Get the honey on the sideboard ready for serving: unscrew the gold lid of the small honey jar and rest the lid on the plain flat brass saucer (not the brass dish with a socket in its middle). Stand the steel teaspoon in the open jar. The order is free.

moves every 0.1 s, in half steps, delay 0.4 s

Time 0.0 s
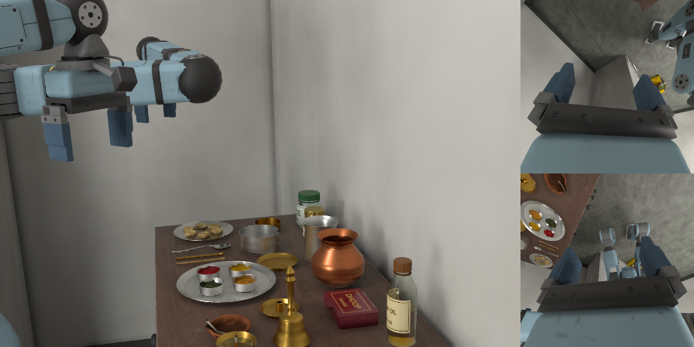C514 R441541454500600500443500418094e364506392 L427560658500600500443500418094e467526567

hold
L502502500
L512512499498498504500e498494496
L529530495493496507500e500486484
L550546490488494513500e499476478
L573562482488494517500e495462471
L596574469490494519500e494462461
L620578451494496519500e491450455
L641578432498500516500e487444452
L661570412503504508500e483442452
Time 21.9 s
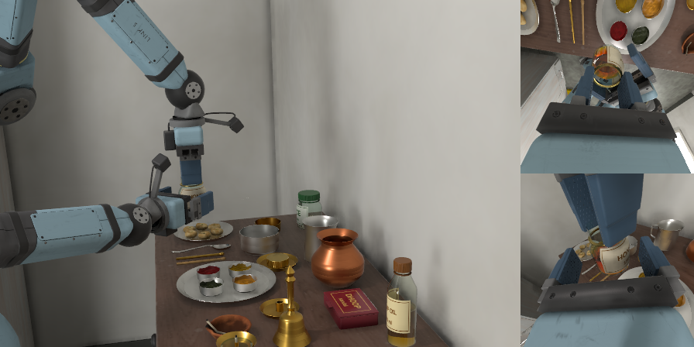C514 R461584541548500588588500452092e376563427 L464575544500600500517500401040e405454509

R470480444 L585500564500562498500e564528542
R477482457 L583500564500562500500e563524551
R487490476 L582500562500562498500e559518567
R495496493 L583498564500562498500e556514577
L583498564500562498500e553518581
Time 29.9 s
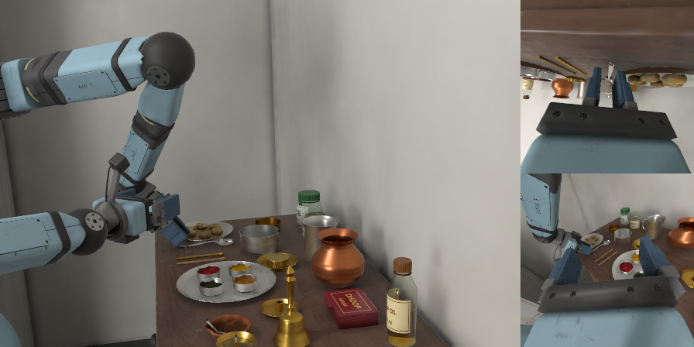C514 R449578518548500588588500452092e366562400 L450622584564577493511500599021e458514528

L527500491e489494477
L529502493e484508462
L525500495e486510468
L518500498e489510477
L512500499e490510479
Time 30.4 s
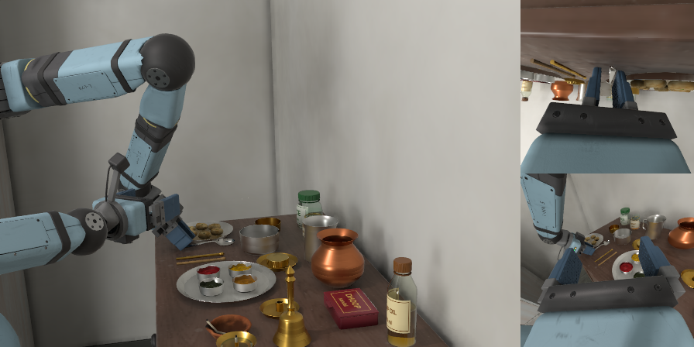C514 R448578518548500588588500452092e366562400 L454624583564577493511500599021e458515528

Le494508485
hold
hold
hold
hold
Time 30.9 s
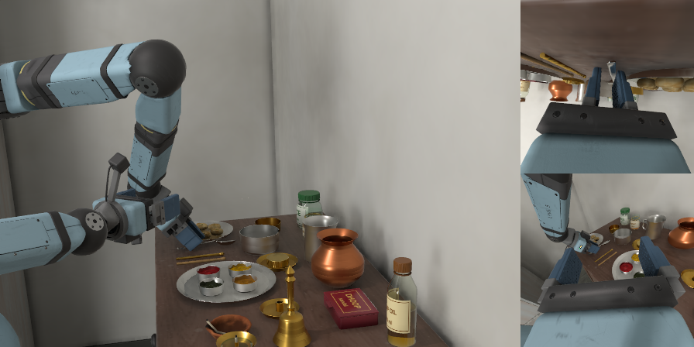C514 R449578518548500588588500452092e366562400 L459624583564577493511500599021e454517520

L502500498500478500500e482502468
L504500496500460500500e463506437
L505500494500472500500
hold
hold
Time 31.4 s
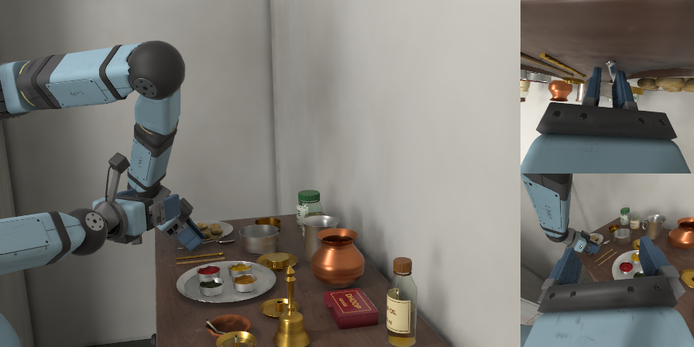C514 R448578518548500588588500452092e366562400 L459624583564577493511500599021e454518519

L500500500
L500500500500500500479
hold
hold
hold
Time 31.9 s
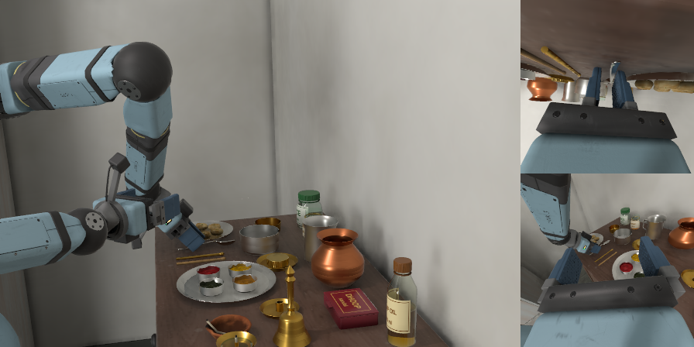C514 R448578519548500588588500452092e366562400 L459624582564577505491500600021e449518511

hold
hold
L504470500e484486480
L508438503500494504500e474446477
L506420503498474516500e470376501
L506416505495454528500e462322532
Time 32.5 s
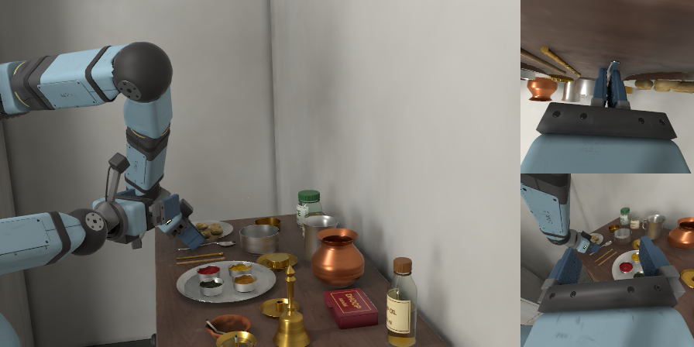C514 R449578518548500588588500452092e366562400 L459624582564577505491500600006e449518511

L507422507490446533500
R500500500 L509432507486444533500
L515440506482444532500
L523444507480444530500
L532446506477444528500
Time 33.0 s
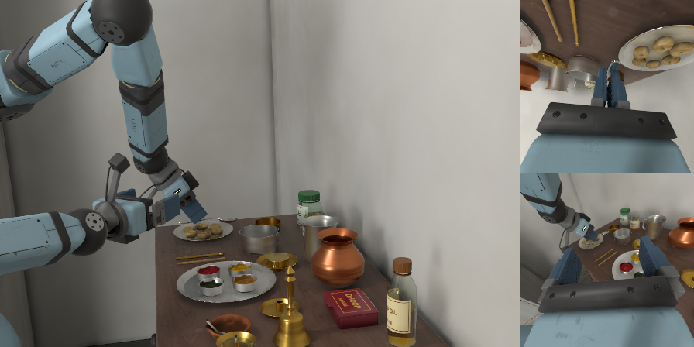C514 R448578518548500588588500452092e366562400 L461606583550585516468501595006e442493511

L544450503471440527500
L556454502465436524500e466490711
L568464504461434522500e482520657
L574472502460432516500e496536618
L580482503459432509500e507538579
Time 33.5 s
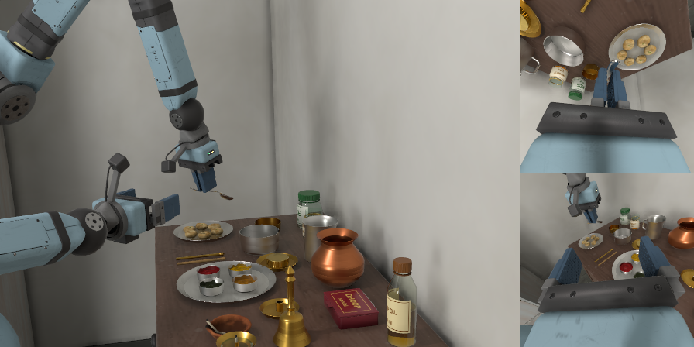C514 R448578518548500588588500452092e366561400 L466591585517597518427500569006e432451562

L584488506455432505500e517536546
L586492506456432497500e521534531
L590492506459432491500e517530524
L592492508459432485500e515530526
L593492511462434482500e515532528
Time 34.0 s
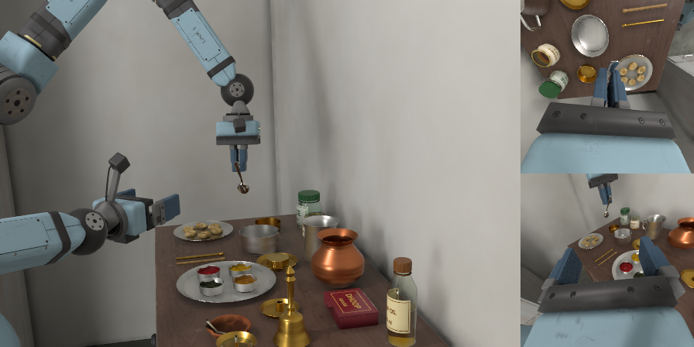C514 R448578518548500588588500452092e366562400 L487581586499598479400500505006e428455603

L599496515472448483500e527534507
L601504518483466488500e545538477
L581522511493482493500e554538454
L554536506e553536442
L526526503e535524458
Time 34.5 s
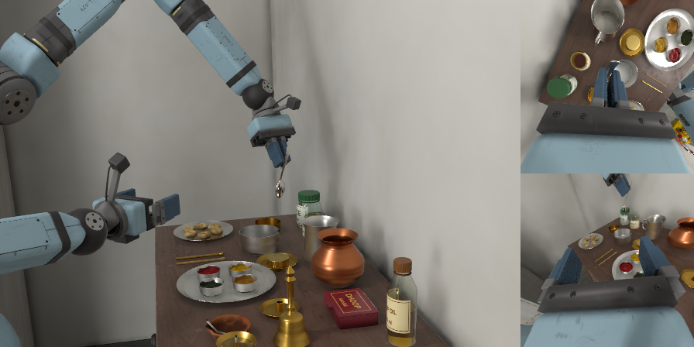C514 R449578518548500588588500452092e366561400 L510579587528583453414500449006e433464611

L508510501
hold
hold
hold
hold
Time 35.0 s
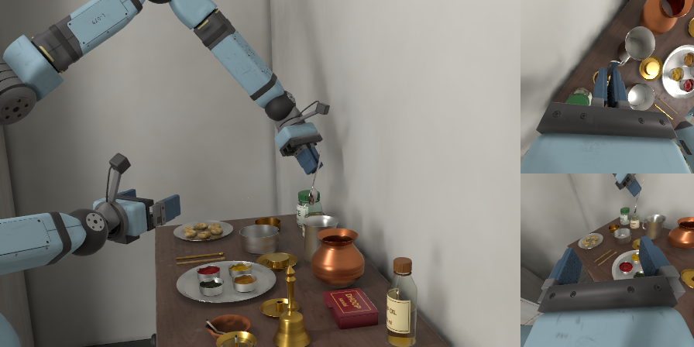C514 R449578518548500588588500452092e366562400 L529584591541577451424499435006e445473601

hold
L498502502
hold
hold
hold
L500520500e512512487
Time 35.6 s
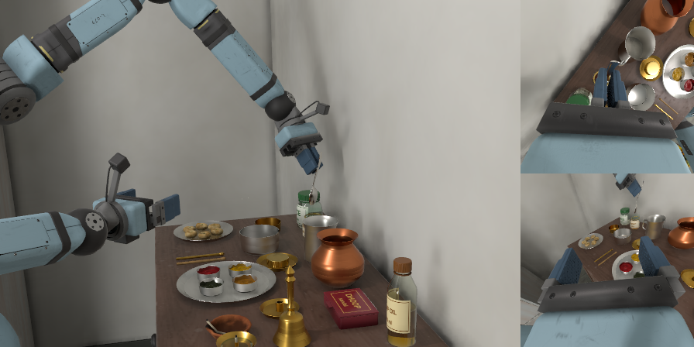C514 R449578518548500588588500452092e366561400 L529584591541578452424500435006e445473600

L500542502e525526473
L502552502e530532467
L502552500e532536463
L500550496e531536457
L503546494e529538455
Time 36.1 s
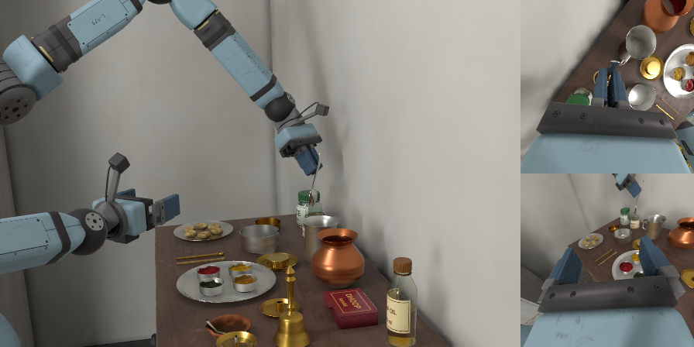C514 R448578518548500588588500452092e366562400 L529586591541578452424500436006e446474599

L505536494e522532464
L504524496e515522476
L500514498e510514485
L500508498500500500522e505508493
Le502504496
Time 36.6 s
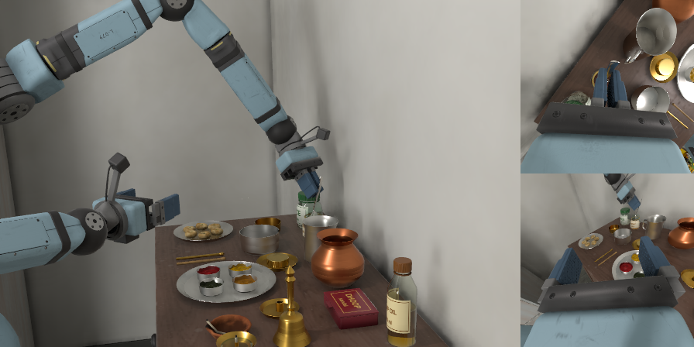C514 R448578518548500588588500452092e366562400 L529599590540578452424500436006e455485588

hold
hold
hold
hold
hold
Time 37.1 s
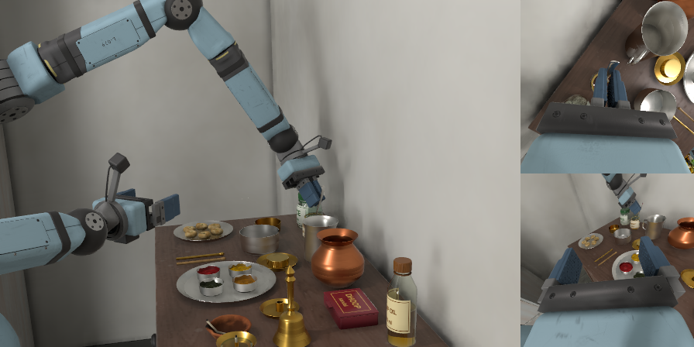C514 R449578518548500588588500452092e366562400 L530604590540578452424500436006e457488584

L491482509500500500504e496486485
L482460516500500500533e491472469
L472442519e487460454
L462434520500500500534e480452462
L454434519
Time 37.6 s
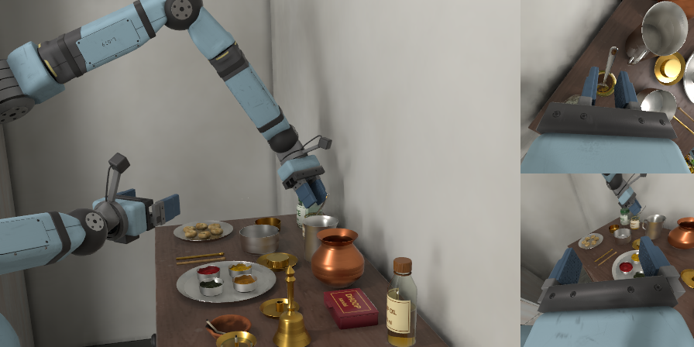C514 R449578518548500588588500452092e366562400 L530604590540578452424500436028e457488584

L450440516
L452450511
L461464506
L480482502
L494496501
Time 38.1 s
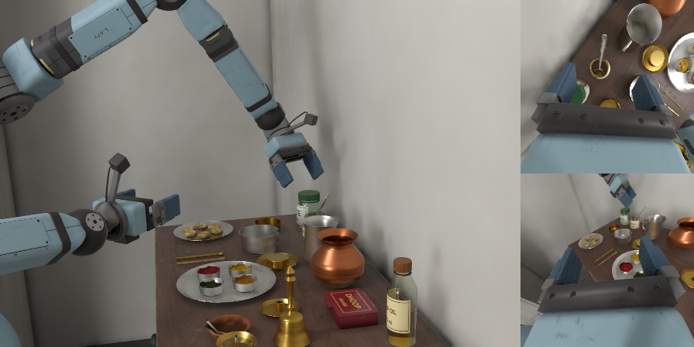C514 R449578518548500588588500452092e366562400 L521589595541578452424500435089e452476576

hold
hold
hold
hold
hold
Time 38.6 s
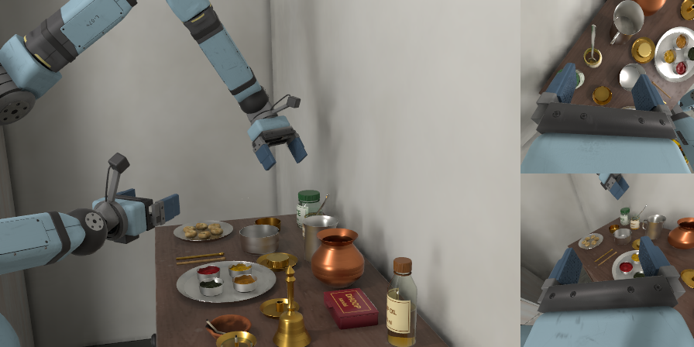C514 R449578518548500588588500452092e366562400 L513580596541578452424500436089e447468575

L502498498
hold
hold
hold
hold
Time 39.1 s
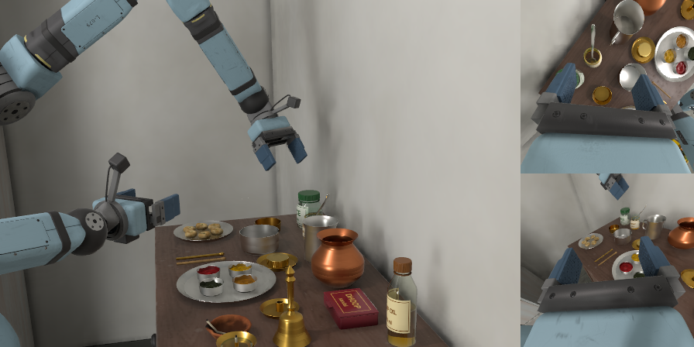C514 R449578518548500588588500452092e366562400 L513580596540578452424500436089e447468575

hold
hold
hold
hold
hold
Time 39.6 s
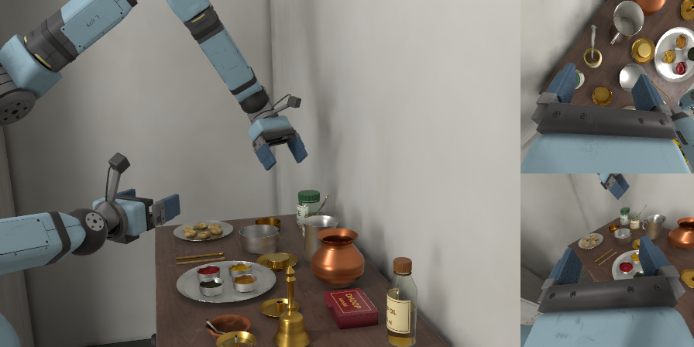C514 R449578518548500588588500452092e366562400 L513580596540578452424500436089e447468575

hold
hold
hold
hold
hold
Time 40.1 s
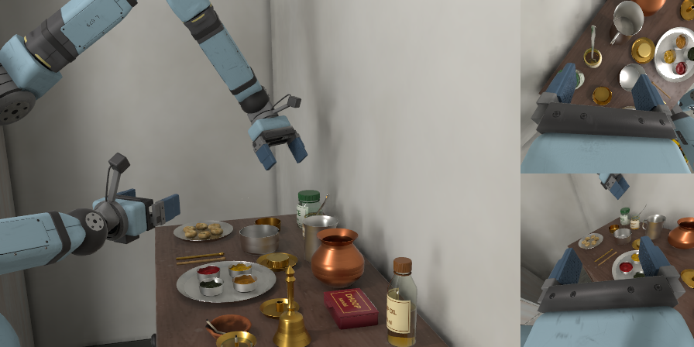C514 R449578518548500588588500452092e366562400 L513580596540578452423500436089e447468575

hold
hold
hold
hold
hold
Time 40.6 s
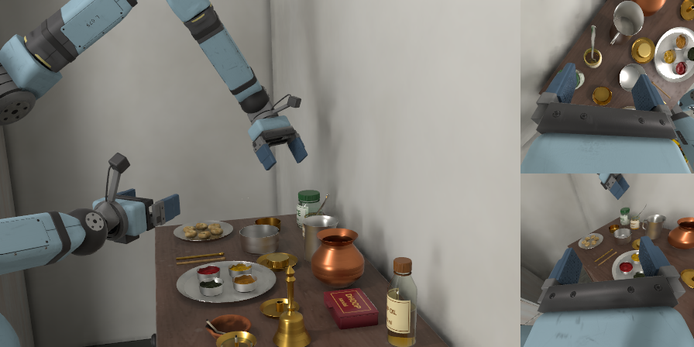C514 R449578518548500588588500452092e366562400 L513580596540578452423500436089e447468575

done
